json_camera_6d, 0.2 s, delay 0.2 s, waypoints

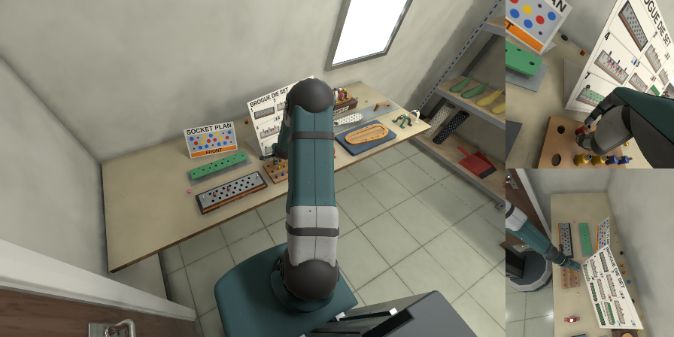R 109 -40 1021, 0 59 80, 2 -80 59, 9, tips 15 30 124, 15 64 125, 6 44 74. Base. Head -23 52. Camera 1621, 0 -62 -79
{"arm": {"position": [0.109, -0.040, 1.021], "rotation": [-1.000, -0.014, 0.012, 0.018, -0.804, 0.594], "gripper": 0.009, "thumb": [0.015, 0.030, 0.124], "index": [0.015, 0.064, 0.125], "middle": [0.006, 0.044, 0.074]}, "base": [0.000, 0.000, 0.000], "head": [-0.395, 0.907]}

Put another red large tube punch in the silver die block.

{"arm": {"position": [0.107, -0.040, 1.021], "rotation": [-1.000, -0.013, 0.013, 0.019, -0.804, 0.594], "gripper": 0.008, "thumb": [0.015, 0.030, 0.124], "index": [0.015, 0.064, 0.125], "middle": [0.006, 0.044, 0.074]}, "base": [0.000, 0.000, 0.000], "head": [-0.393, 0.908]}
